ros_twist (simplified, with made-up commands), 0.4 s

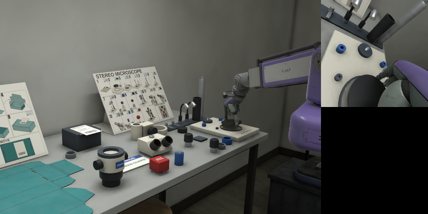R 528 -407 59, -13 -3 -99, 75 -66 -8, 56, tips 15 -4 122, 16 100 120, 7 33 70, -8 28 65, -17 31 56. Base. Camera -48 1162 530, 51 -82 -24, -85 -53 3

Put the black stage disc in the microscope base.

twist: {linear: {x: -0.001, y: 0.004, z: -0.010}, angular: {x: -0.04, y: -0.04, z: 0.02}}
gripper: {position: 0.041}
thumb: {thumb_x: 0.000, thumb_y: 0.000, thumb_z: 0.000}
index: {index_x: 0.000, index_y: 0.000, index_z: 0.000}
middle: {middle_x: 0.000, middle_y: 0.000, middle_z: 0.000}
ring: {ring_x: 0.000, ring_y: 0.000, ring_z: 0.000}
little: {little_x: 0.000, little_y: 0.000, little_z: 0.000}
cmd_vel: {linear: {x: 0.000, y: 0.000}, angular: {z: 0.000}}
